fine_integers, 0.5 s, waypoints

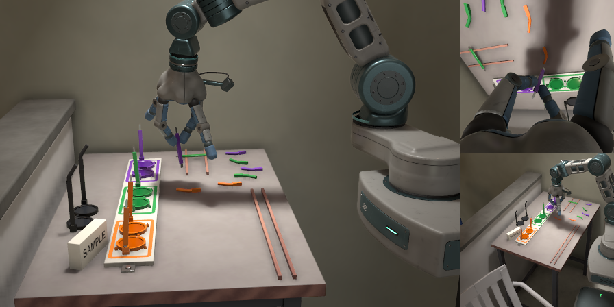R 478 -319 124, 7 -15 -99, 89 45 -1, 6, tips 0 -11 158, 117 0 144, 0 14 157, -116 0 145. Base. Camera 657 936 494, -22 -93 -31, -97 23 0
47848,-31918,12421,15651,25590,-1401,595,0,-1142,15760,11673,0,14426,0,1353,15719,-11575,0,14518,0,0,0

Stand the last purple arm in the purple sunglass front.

56193,-37956,14351,21594,18939,-4168,0,0,-981,15686,11579,0,14471,0,1047,15587,-11568,0,14525,-2,0,0
